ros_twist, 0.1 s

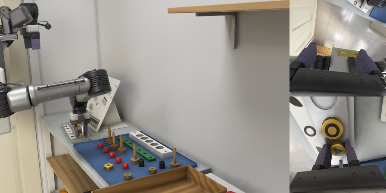R 455 -31 33, 0 0 -100, 96 -28 0, 35. L 309 140 468, 0 0 -100, 0 -100 0, 94. Base. Camera -292 -1592 596, 58 78 -22, 80 -60 -3

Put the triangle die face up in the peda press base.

right_twist: {linear: {x: 0.000, y: 0.000, z: 0.000}, angular: {x: 0.00, y: 0.00, z: 0.00}}
right_gripper: {position: 0.052}
left_twist: {linear: {x: 0.000, y: 0.000, z: 0.000}, angular: {x: 0.00, y: 0.00, z: 0.00}}
left_gripper: {position: 0.094}
cmd_vel: {linear: {x: 0.000, y: 0.000}, angular: {z: 0.00}}
